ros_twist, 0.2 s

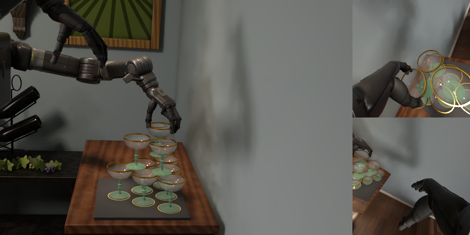R 373 -293 501, 0 0 -100, 100 0 0, 96, tips 15 -12 123, 21 106 124, 4 106 125, -13 107 122, -28 104 102. L 595 72 243, 1 0 -100, -87 50 0, 82, tips 15 2 124, 24 -95 125, 6 -96 125, -10 -43 56, -22 -42 51. Camera 559 -1388 641, 6 97 -24, 100 -4 6

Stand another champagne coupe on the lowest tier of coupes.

right_twist: {linear: {x: 0.000, y: 0.000, z: 0.000}, angular: {x: 0.00, y: 0.00, z: 0.00}}
right_gripper: {position: 0.096}
right_thumb: {thumb_x: 0.000, thumb_y: 0.000, thumb_z: 0.000}
right_index: {index_x: 0.000, index_y: 0.000, index_z: 0.000}
right_middle: {middle_x: 0.000, middle_y: 0.000, middle_z: 0.000}
right_ring: {ring_x: 0.000, ring_y: 0.000, ring_z: 0.000}
right_little: {little_x: 0.000, little_y: 0.000, little_z: 0.000}
left_twist: {linear: {x: 0.000, y: -0.006, z: -0.004}, angular: {x: 0.00, y: 0.00, z: 0.00}}
left_gripper: {position: 0.067}
left_thumb: {thumb_x: 0.000, thumb_y: 0.000, thumb_z: 0.000}
left_index: {index_x: 0.000, index_y: 0.000, index_z: 0.000}
left_middle: {middle_x: 0.000, middle_y: 0.000, middle_z: 0.000}
left_ring: {ring_x: 0.000, ring_y: 0.000, ring_z: 0.000}
left_little: {little_x: 0.000, little_y: 0.000, little_z: 0.000}
